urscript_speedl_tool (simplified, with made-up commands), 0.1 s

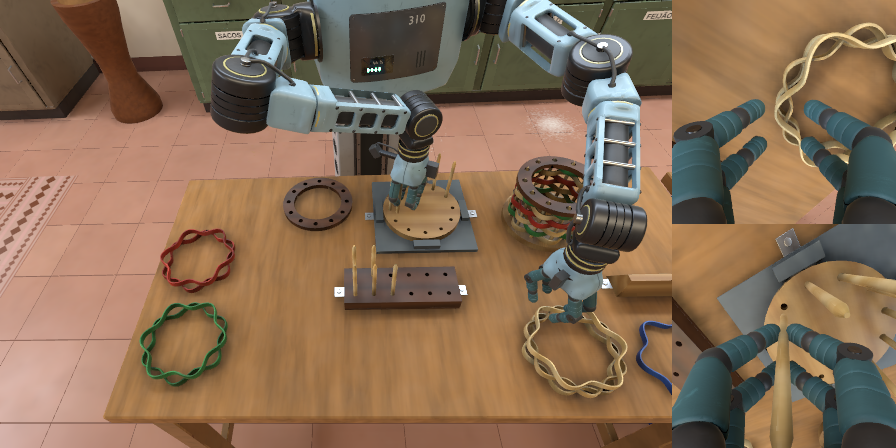R 123 636 602, 0 100 1, 47 0 88, 3, tips 19 -10 131, 19 9 131, -19 6 130, -19 -6 130. L 363 665 361, 0 100 0, 50 0 -87, 31, tips 19 24 131, 19 -23 131, -19 -23 131, -19 23 131. Base. Camera 742, -4 76 65, 100 5 0

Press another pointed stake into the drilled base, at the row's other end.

right: speedl(in_tool([0.001, -0.003, 0.013, 0.00, 0.00, 0.00]), a=5)
right: rq_move(255)
right: set_thumb([0.000, 0.000, 0.000])
right: set_index([0.000, 0.000, 0.000])
right: set_middle([0.000, 0.000, 0.000])
right: set_ring([0.000, 0.000, 0.000])
left: speedl(in_tool([0.000, 0.000, 0.000, 0.00, 0.00, 0.00]), a=5)
left: rq_move(183)
left: set_thumb([0.000, 0.000, 0.000])
left: set_index([0.000, 0.000, 0.000])
left: set_middle([0.000, 0.000, 0.000])
left: set_ring([0.000, 0.000, 0.000])
set_base([0.000, 0.000, 0.00])
